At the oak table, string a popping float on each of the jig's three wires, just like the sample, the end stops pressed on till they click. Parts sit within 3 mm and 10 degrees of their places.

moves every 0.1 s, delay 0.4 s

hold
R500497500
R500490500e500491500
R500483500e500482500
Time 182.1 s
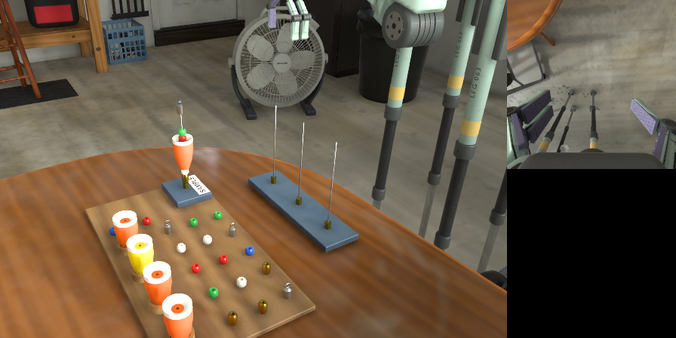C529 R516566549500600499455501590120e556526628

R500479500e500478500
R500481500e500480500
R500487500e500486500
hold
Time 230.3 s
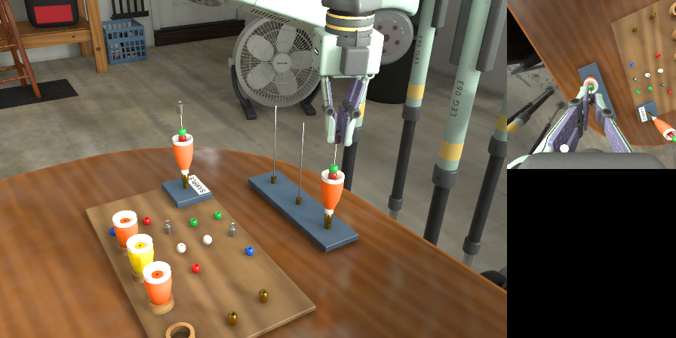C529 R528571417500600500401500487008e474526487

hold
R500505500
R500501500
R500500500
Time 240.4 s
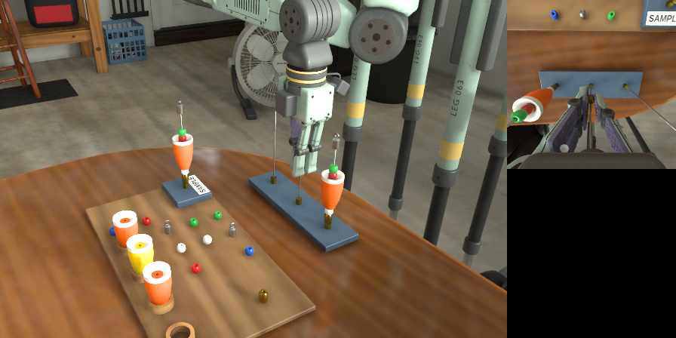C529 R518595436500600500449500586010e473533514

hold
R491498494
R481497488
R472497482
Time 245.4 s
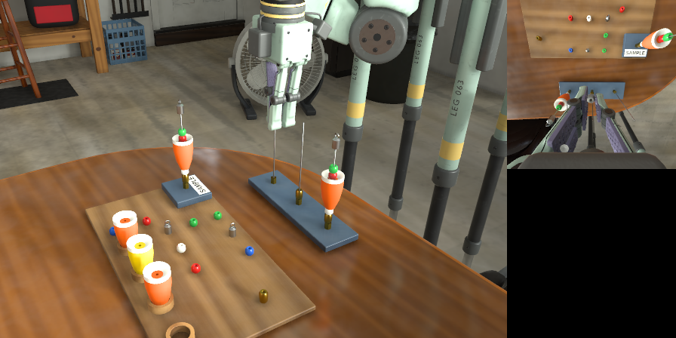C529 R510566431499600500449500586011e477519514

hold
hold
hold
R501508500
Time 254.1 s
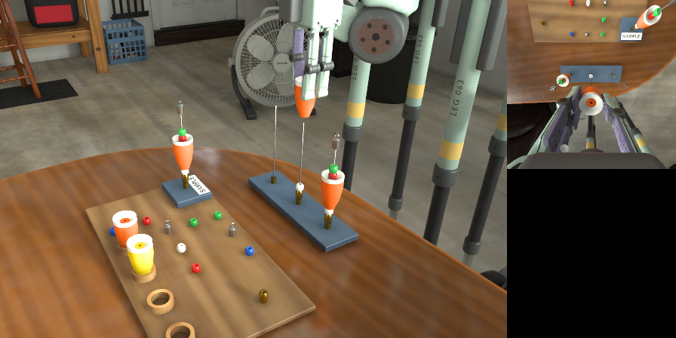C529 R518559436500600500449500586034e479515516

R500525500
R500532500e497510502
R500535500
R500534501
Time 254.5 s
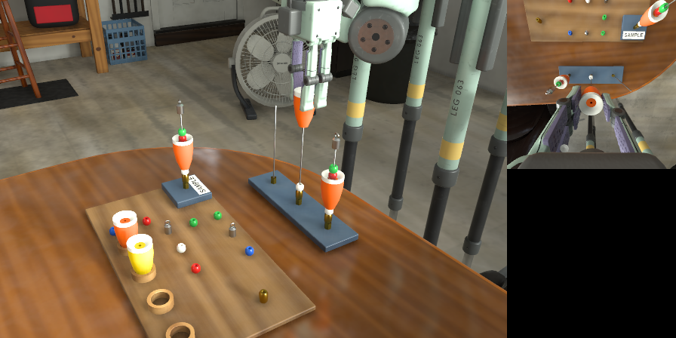C529 R518564436500600500450500586034e478517516

R500534501
R500531500
R500521500
R500511500500500501518
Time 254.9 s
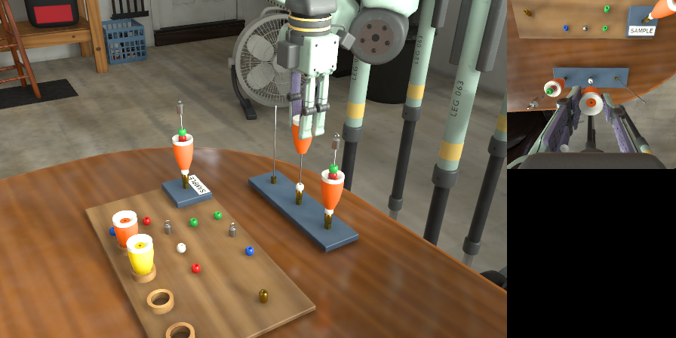C529 R518578436500600500450500586034e477523516

R500505500
R500502500500500500500
hold
hold
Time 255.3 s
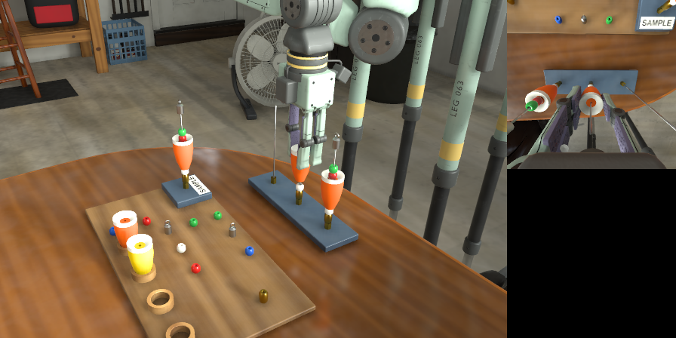C529 R518590436500600500450500586034e475527515

hold
hold
hold
R492496495
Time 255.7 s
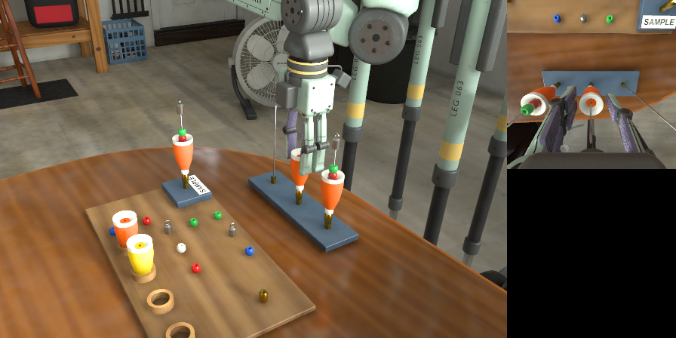C529 R518591436500600500450500586052e475527515

R483493488
R474493479
R469496473
R467500469
R469504468500500500475
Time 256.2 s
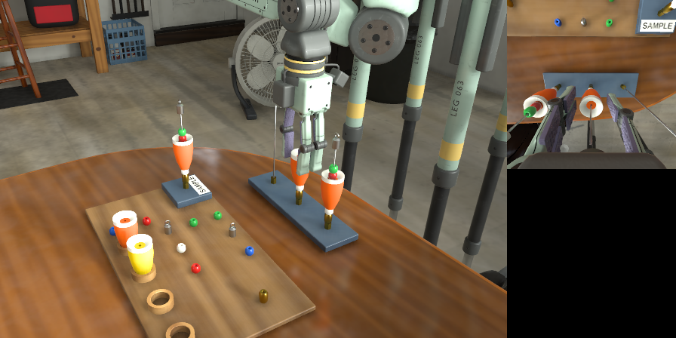C529 R514589433500600500450500586052e475527515

R470507467
R471510466499500501500
R472513467
R472514467
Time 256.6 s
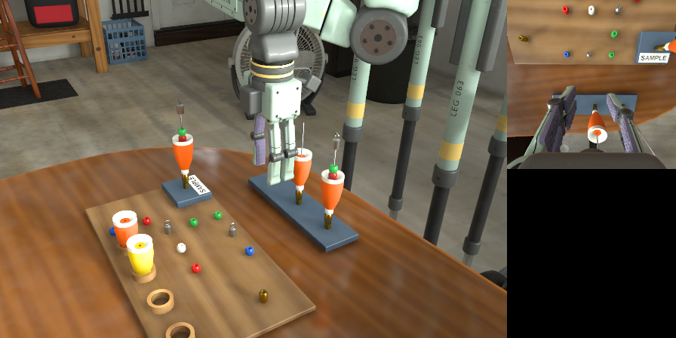C529 R501589421501600501450500586052e473529507

R473516467
R475517468
R477518471
R481517477
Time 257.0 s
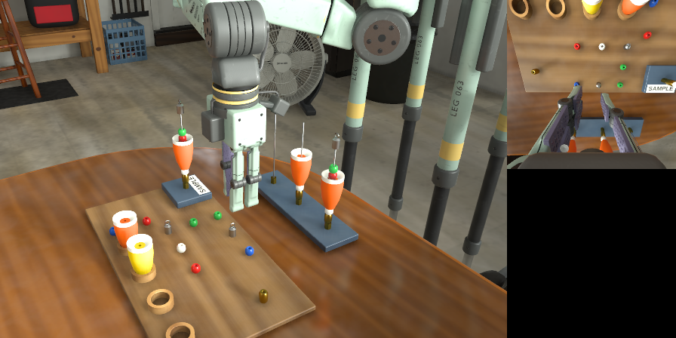C529 R488594406501600501450500586027e471533495

R487513485
R493507492
R497503497
hold
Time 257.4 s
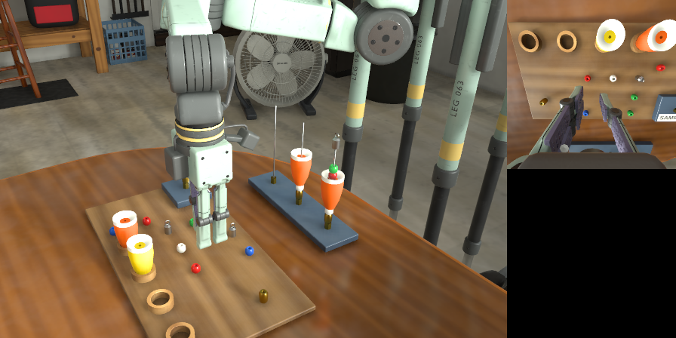C529 R478602394501600501450500586027e471538484

hold
hold
R500512499
R500522499500500500497
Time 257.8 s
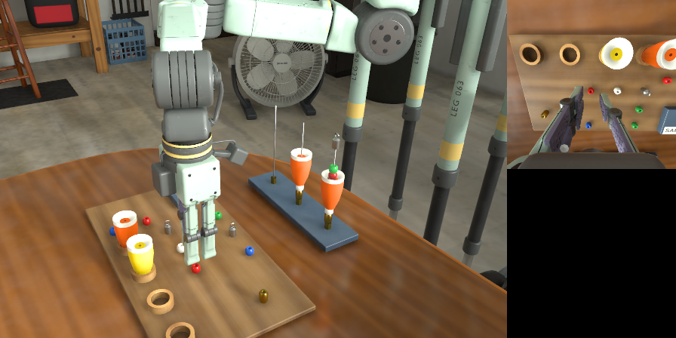C529 R476604392500600500450500586027e471539482

R500521500
R500513500
R500506500
hold
hold
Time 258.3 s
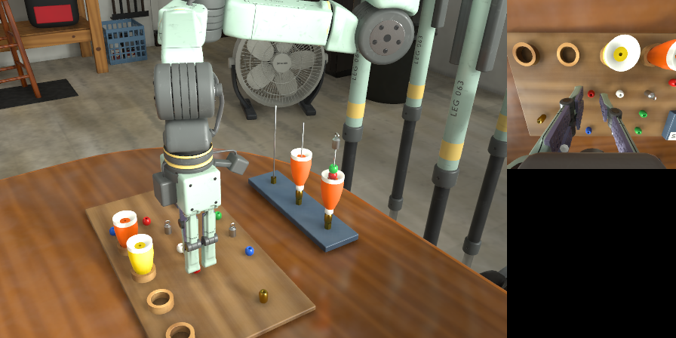C529 R476610392500600500450500586024e471542482

R500500500500500500486
hold
R500501500
hold
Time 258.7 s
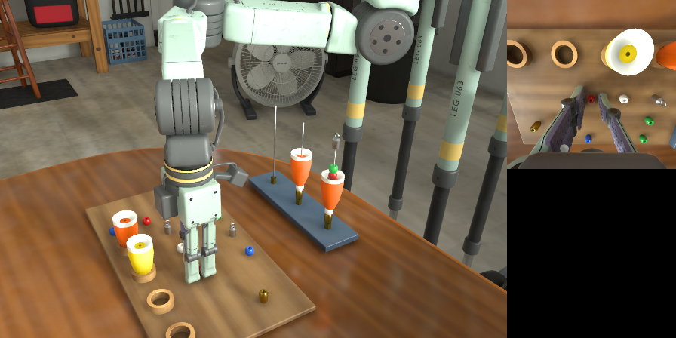C529 R476612392500600500450500586024e471543482

hold
hold
hold
hold
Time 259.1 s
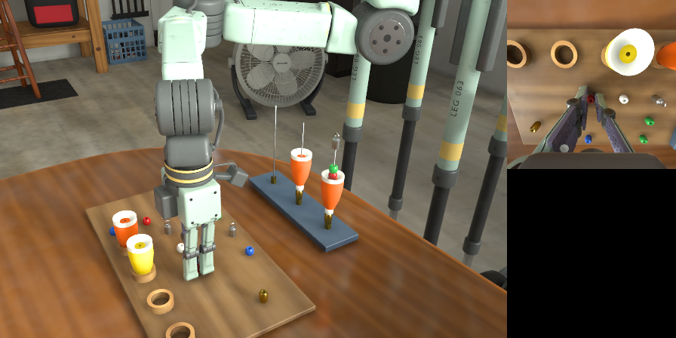C529 R476612392500600500450500586012e471543482

R501490501
R503478503
R506467507
R510462511
R516459517
R522460523
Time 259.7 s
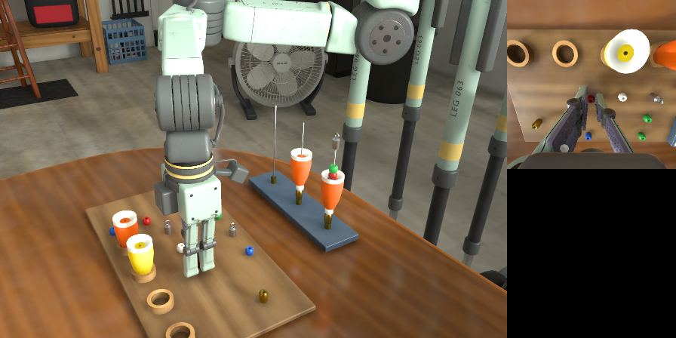C529 R476608392500600500450500586012e471541482

R525463527
R527466529
R529469530
R530471532
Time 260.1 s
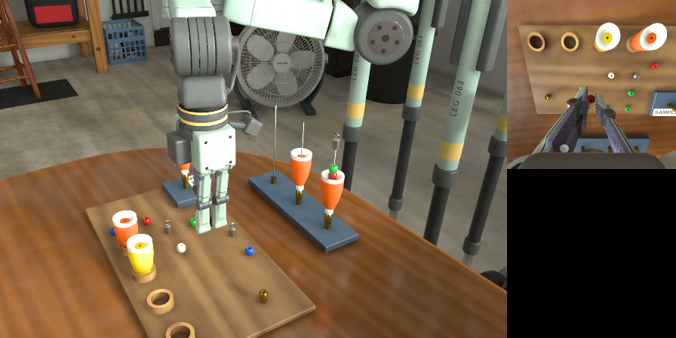C529 R483590399500600499450500586012e472531489

R531474533
R532475534
R533478535
R532482534e508487524
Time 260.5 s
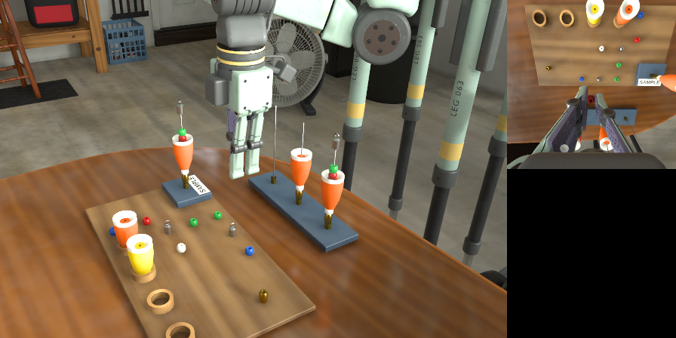C529 R495576412499600499449500586012e474523500

R529488531
R524494525
R517499517
R510502510
